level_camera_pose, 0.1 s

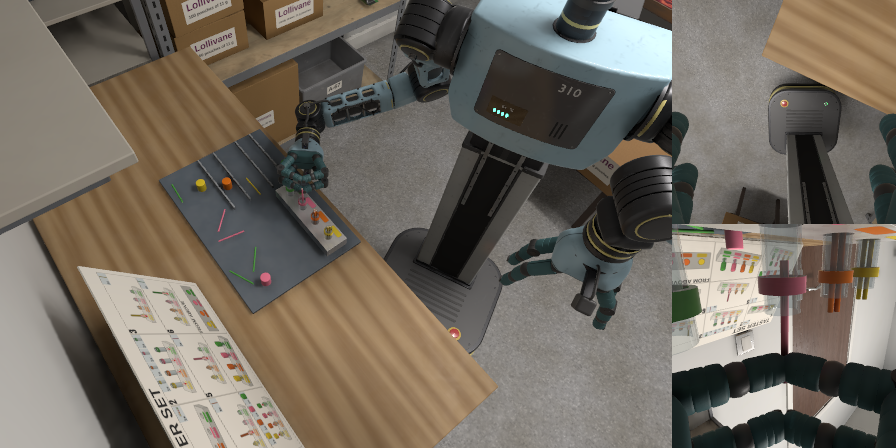R -43 849 615, -6 0 -100, 100 -1 -6, 0, tips 19 -5 109, 19 6 109, -19 5 108, -19 -5 108. L 333 594 270, 0 100 0, -88 0 47, 112, tips 19 66 131, 19 -66 131, -19 -66 131, -19 66 131. Base. Camera 965, 3 85 53, 100 -4 0
R489712404494500400600499494000t500500500i500500500m500500500r500500500 L583649318500600500412500547112t500500500i500500500m500500500r500500500 B500500500

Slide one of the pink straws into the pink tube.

R489714404494500400600499494000t500511490i500484484m500485486r500515486
